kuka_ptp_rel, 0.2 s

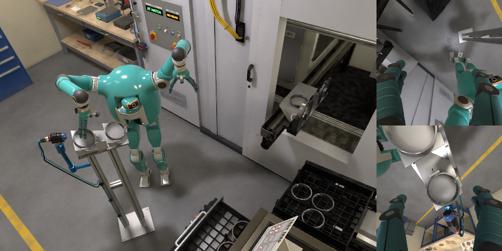R joints 137 43 -103 61 126 -113 46, 477 -152 1255, -10 -23 -97, 99 -11 -8, 126, tips 0 -75 146, 12 74 147, -12 74 147. L joints 3 146 20 72 -37 111 -83, 337 399 1336, 0 0 -100, 0 -100 0, 126, tips 0 75 145, 12 -74 147, -12 -74 147. Torso joints 480. Base. Camera 1618 483 2363, -70 -4 -72, 3 100 -9

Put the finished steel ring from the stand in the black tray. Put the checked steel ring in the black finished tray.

R: PTP_REL {A1 1.93, A2 1.71, A3 -6.12, A4 0.09, A5 2.45, A6 0.70, A7 8.86}
L: PTP_REL {A1 -0.02, A2 -0.01, A3 0.00, A4 0.06, A5 0.00, A6 -0.03, A7 0.03}
